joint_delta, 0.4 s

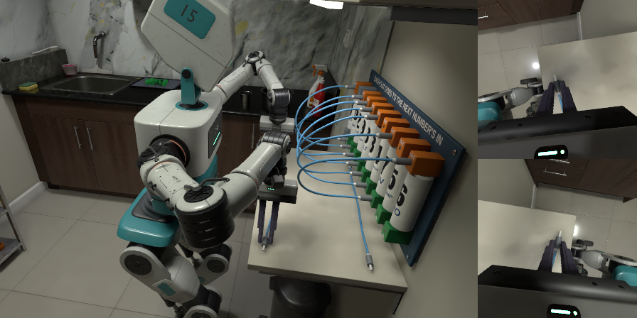R joints 112 55 -98 129 -77 102 -17, 337 -256 15, 0 -20 -98, -100 0 0, 16. L joints 130 47 -118 128 -71 88 -18, 340 232 16, 1 19 -98, 100 0 1, 16. Torso joints 267. Base. Camera 326 -859 582, -10 87 -48, 99 14 4

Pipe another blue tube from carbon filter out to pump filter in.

R543375419482500535577500 L487354485468503552575500
